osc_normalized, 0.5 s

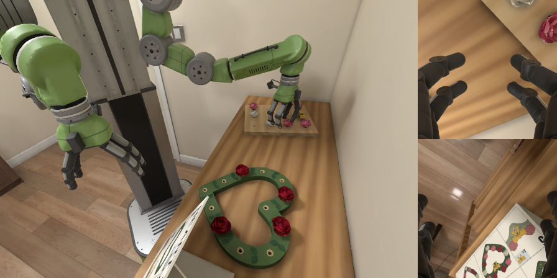R 387 -106 209, 0 0 -100, 31 95 0, 126, tips 18 -74 147, 18 74 147, -18 74 147, -18 -74 147. L 343 505 109, 0 -1 -100, -6 100 -1, 49, tips 19 33 147, 18 -32 147, -18 -32 147, -18 33 147. Base. Camera 789 -28 512, -73 34 -58, 48 87 -8

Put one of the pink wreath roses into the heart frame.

[0.000, 0.004, 0.000, 0.000, 0.000, 0.000, -1.00, 0.000, 0.000, 0.000, 0.000, 0.000, 0.000, 0.000, 0.000, 0.000, 0.000, 0.000, 0.000, -0.288, 0.547, -0.007, -0.007, -0.005, 0.212, 0.22, 0.000, 0.000, 0.000, 0.000, 0.000, 0.000, 0.000, 0.000, 0.000, 0.000, 0.000, 0.000, 0.000, 0.000, 0.000]
